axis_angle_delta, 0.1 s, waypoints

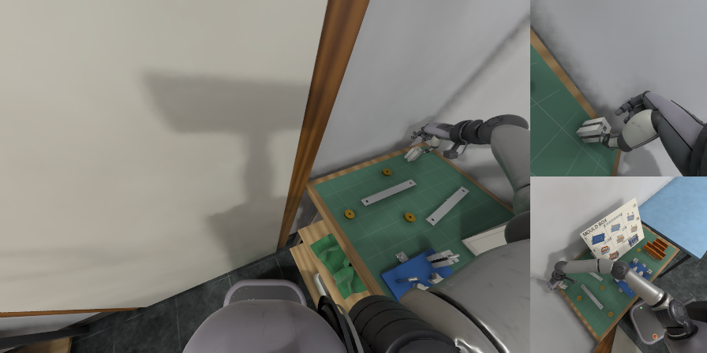R 568 -536 845, 18 -16 -97, 94 33 12, 25, tips 13 13 105, 12 65 105, 6 37 62, -8 34 55. Base. Head 0 54. Camera 123 -3 1280, 58 0 -81, 0 -100 0

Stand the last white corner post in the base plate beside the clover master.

position: -0.4 -0.2 -1.4; gripper: 1.9; thumb: 0.0 0.5 0.0; index: 0.0 -0.4 0.0; middle: 0.0 0.0 0.0; ring: 0.0 0.0 0.0
base: 0.0 0.0 0.1
head: 0.2 0.0
